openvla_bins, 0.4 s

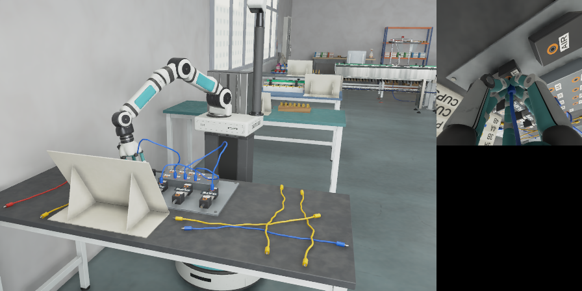R -373 126 1665, 20 96 21, 95 -14 -26, 8, tips 0 -12 145, 15 -5 146, 8 11 145, -5 8 146, -8 -3 146. Base. Camera 1499, 1 -96 -29

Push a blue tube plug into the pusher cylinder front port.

128 131 129 128 128 128 31 128 128 128 128 128 128 128 128 128 128 128 128 128 128 128 128 128 128
